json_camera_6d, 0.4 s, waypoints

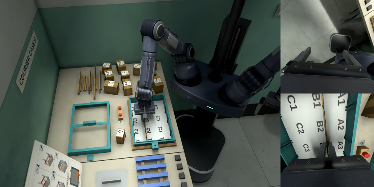R 23 148 1354, 0 67 74, -99 8 -7, 11. L 568 104 1018, 1 67 74, -84 -40 37, 110. Base. Camera 1135, 0 -67 -74
{"right": {"position": [0.023, 0.148, 1.354], "rotation": [0.110, 0.736, -0.668, -0.994, 0.082, -0.073], "gripper": 0.011}, "left": {"position": [0.568, 0.104, 1.018], "rotation": [-0.549, 0.620, -0.560, -0.836, -0.403, 0.373], "gripper": 0.110}, "base": [0.000, 0.000, 0.000]}

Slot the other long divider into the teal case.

{"right": {"position": [0.023, 0.143, 1.347], "rotation": [0.110, 0.736, -0.668, -0.994, 0.082, -0.073], "gripper": 0.018}, "left": {"position": [0.568, 0.104, 1.018], "rotation": [-0.549, 0.619, -0.561, -0.836, -0.403, 0.373], "gripper": 0.110}, "base": [0.000, 0.000, 0.000]}
